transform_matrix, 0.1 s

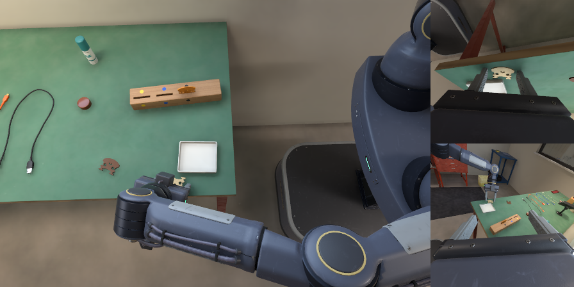R 435 -283 307, 59 73 -34, 80 -48 37, 110. L 654 88 15, -14 -42 -90, 95 -31 0, 60. Camera 546 247 694, 0 -36 -93, -100 3 -1
right matrix: -0.105 0.797 0.594 0.435 0.495 -0.477 0.727 -0.283 0.863 0.370 -0.344 0.307; gripper: 0.110
left matrix: 0.274 0.952 -0.135 0.654 0.854 -0.305 -0.421 0.088 -0.443 0.000 -0.897 0.015; gripper: 0.060

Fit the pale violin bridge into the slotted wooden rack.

right matrix: -0.106 0.797 0.595 0.435 0.495 -0.477 0.726 -0.283 0.862 0.371 -0.344 0.307
left matrix: 0.274 0.952 -0.134 0.654 0.855 -0.305 -0.420 0.088 -0.441 0.000 -0.897 0.013; gripper: 0.020
